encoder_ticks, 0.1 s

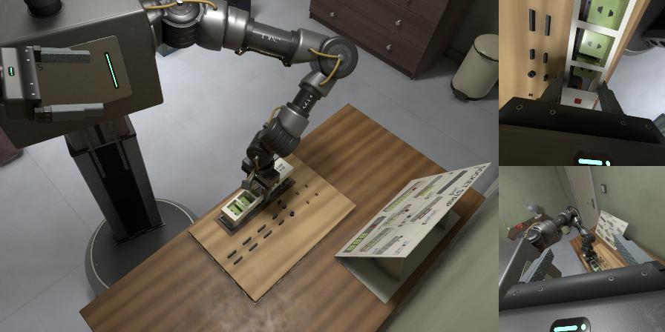R joints 103 32 -48 143 -50 -1 -37, 310 23 692, 7 95 -29, 99 -10 -8, 110. L joints 70 62 -121 123 -51 -32 -108, 292 381 94, 0 0 -100, -94 -34 0, 57. Torso joints 886. Camera 862 21 1157, -51 29 -81, 45 89 3
3216,2413,1504,3674,1480,2038,1622,110,2847,2752,674,3446,1470,1682,816,57,886

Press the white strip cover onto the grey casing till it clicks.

3216,2412,1504,3674,1480,2038,1623,110,2842,2749,672,3451,1471,1674,788,48,887
